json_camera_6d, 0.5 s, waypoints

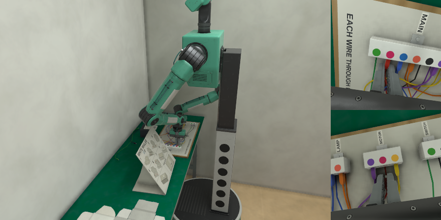R 135 129 2087, 15 61 78, 96 10 -26, 6. L 92 255 1804, 3 90 43, -96 -9 26, 6. Base. Camera 990, -3 -91 -41
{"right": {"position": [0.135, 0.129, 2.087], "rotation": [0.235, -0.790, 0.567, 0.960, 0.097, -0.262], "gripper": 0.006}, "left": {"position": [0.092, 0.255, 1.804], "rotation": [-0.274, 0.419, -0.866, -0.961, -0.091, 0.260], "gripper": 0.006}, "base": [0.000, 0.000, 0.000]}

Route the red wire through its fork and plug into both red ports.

{"right": {"position": [0.134, 0.137, 2.087], "rotation": [0.239, -0.767, 0.595, 0.960, 0.095, -0.263], "gripper": 0.021}, "left": {"position": [0.092, 0.255, 1.805], "rotation": [-0.274, 0.423, -0.863, -0.961, -0.089, 0.262], "gripper": 0.000}, "base": [0.000, 0.000, 0.000]}
